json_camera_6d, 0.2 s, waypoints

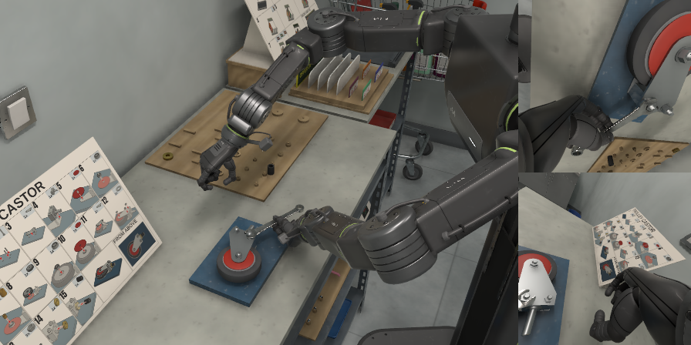R -95 34 1265, 0 79 61, -88 29 -38, 15, tips 14 20 91, 14 59 91, 5 36 62, -9 34 56, -18 33 50. L 41 114 1291, -58 -44 69, -18 -75 -63, 2, tips 12 -35 104, 20 -47 106, 6 -50 105, -9 -36 47, -18 -35 43. Base. Camera 938, 0 -79 -61
{"right": {"position": [-0.095, 0.034, 1.265], "rotation": [0.475, 0.536, -0.698, -0.880, 0.289, -0.378], "gripper": 0.015, "thumb": [0.014, 0.020, 0.091], "index": [0.014, 0.059, 0.091], "middle": [0.005, 0.036, 0.062], "ring": [-0.009, 0.034, 0.056], "little": [-0.018, 0.033, 0.050]}, "left": {"position": [0.041, 0.114, 1.291], "rotation": [-0.796, 0.489, -0.357, -0.179, -0.753, -0.633], "gripper": 0.002, "thumb": [0.012, -0.035, 0.104], "index": [0.020, -0.047, 0.106], "middle": [0.006, -0.050, 0.105], "ring": [-0.009, -0.036, 0.047], "little": [-0.018, -0.035, 0.043]}, "base": [0.000, 0.000, 0.000]}

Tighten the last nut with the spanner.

{"right": {"position": [-0.094, 0.034, 1.265], "rotation": [0.475, 0.536, -0.698, -0.880, 0.289, -0.378], "gripper": 0.015, "thumb": [0.013, 0.020, 0.090], "index": [0.014, 0.059, 0.092], "middle": [0.005, 0.036, 0.062], "ring": [-0.009, 0.034, 0.055], "little": [-0.018, 0.033, 0.050]}, "left": {"position": [0.040, 0.111, 1.290], "rotation": [-0.796, 0.476, -0.375, -0.149, -0.753, -0.641], "gripper": 0.004, "thumb": [0.012, -0.034, 0.104], "index": [0.020, -0.048, 0.105], "middle": [0.005, -0.052, 0.105], "ring": [-0.009, -0.036, 0.047], "little": [-0.018, -0.035, 0.043]}, "base": [0.000, 0.000, 0.000]}
